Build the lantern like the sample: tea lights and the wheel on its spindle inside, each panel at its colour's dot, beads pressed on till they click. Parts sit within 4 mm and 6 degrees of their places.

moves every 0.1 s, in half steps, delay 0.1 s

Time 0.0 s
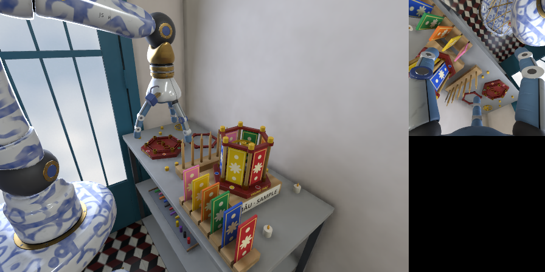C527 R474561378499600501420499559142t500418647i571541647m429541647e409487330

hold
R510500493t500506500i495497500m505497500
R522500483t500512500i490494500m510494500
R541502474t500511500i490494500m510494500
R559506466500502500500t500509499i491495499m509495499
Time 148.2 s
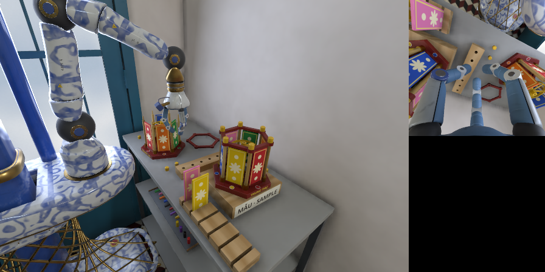C527 R477580416501600500451501587025t500479647i517510646m482510647e403486402

R544514409498494501500
R544516409500494500500
R544518409499492498500
R543522410499492498500e563520510
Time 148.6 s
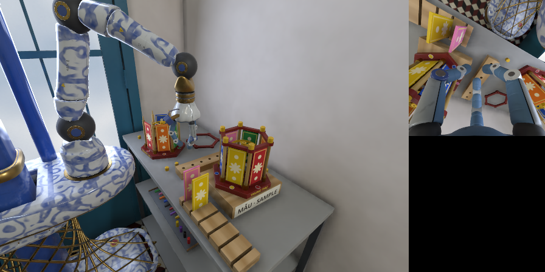C527 R488583395500600500447500585025t500479647i517510646m482510647e413488405

R539524416500494500500
R535526424500494500500
R526522441
R517516462499498498500
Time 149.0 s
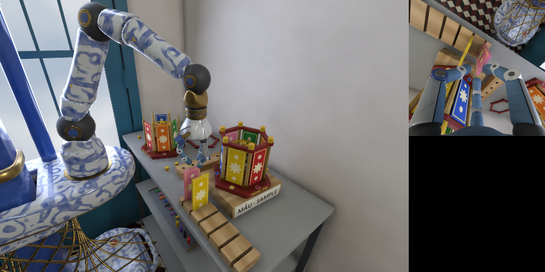C527 R496589376500600501442499582025t500479647i517510646m482510647e428493406

R508508484
R504502495
hold
hold
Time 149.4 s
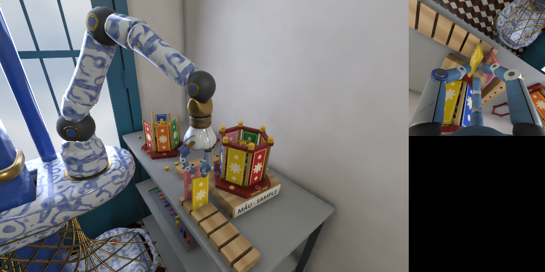C527 R499591371500600500441500581025t500479647i517510646m482510647e432495404

R498516501500498500500
R500532500
R500534500
R500528500t500503500i499499500m503499500
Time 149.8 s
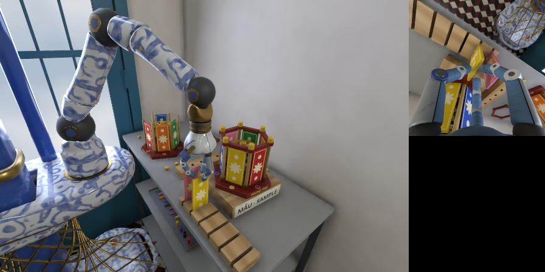C527 R499595371500600500441500581025t500479647i517510646m482510647e433496404

R500516500t500505500i497498500m505498500
R500506500t500505500m505497500
Rt500505500i497498500m505497500
Rt500505500i496498500m505497500
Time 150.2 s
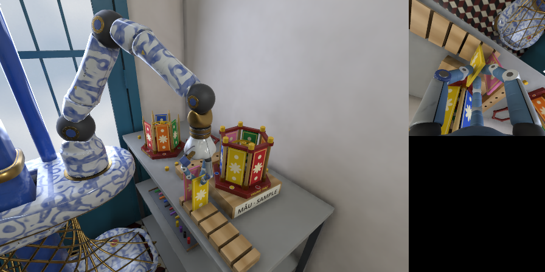C527 R499598371500600500441500581017t500484647i515509646m486508647e435497404

R501500502t500505500i496498501m505497500
Rt500501500i496498501m501499500
Ri496497500
Ri494496499
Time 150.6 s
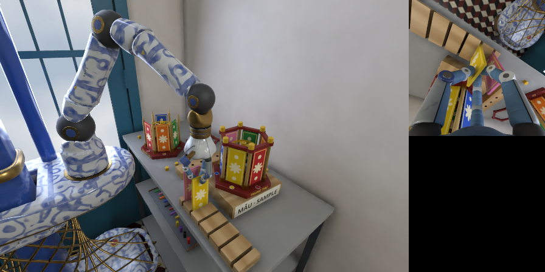C527 R499598371500600500441500581010t500487647i511507648m490507647e435497404

R500490500i494496499
R499470498i495496499
R499444498t500508496i494495495m508495495
R498418501t500514493i487491490m516491490
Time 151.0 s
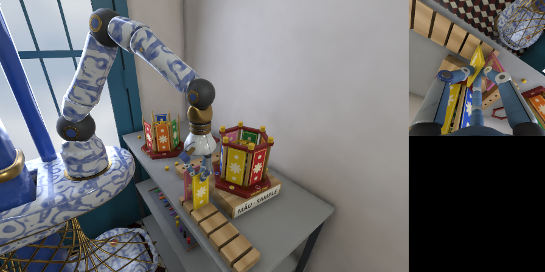C527 R499594371500600500441500581007t500486647i506505647m490506647e434496404

R497402502t500519490i483488486m520488487
R496396505m518489487
R495396514498498501500t500517491
R492398526498496501500
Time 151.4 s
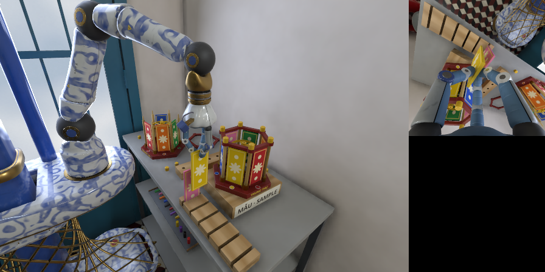C527 R498575372501600500441500580002t500488646i505505646m494505645e425492403

R488404541500494500500
R484410555501492502500
R478420567501490502500
R475432576500488500500
